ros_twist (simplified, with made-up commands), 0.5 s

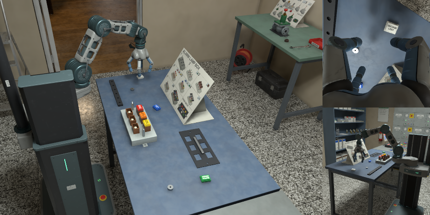R 300 -539 111, -1 1 -100, -36 -93 -1, 99, tips 0 -59 157, 59 0 157, 0 59 158, -59 0 157. Base. Camera -1292 -91 1045, 75 -29 -60, -33 -94 3

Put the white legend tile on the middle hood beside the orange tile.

twist: {linear: {x: 0.129, y: -0.037, z: -0.109}, angular: {x: 0.01, y: 0.00, z: 0.73}}
gripper: {position: 0.100}
thumb: {thumb_x: 0.000, thumb_y: 0.000, thumb_z: 0.000}
index: {index_x: 0.000, index_y: 0.000, index_z: 0.000}
middle: {middle_x: 0.000, middle_y: 0.000, middle_z: 0.000}
ring: {ring_x: 0.000, ring_y: 0.000, ring_z: 0.000}
cmd_vel: {linear: {x: 0.000, y: 0.000}, angular: {z: 0.000}}
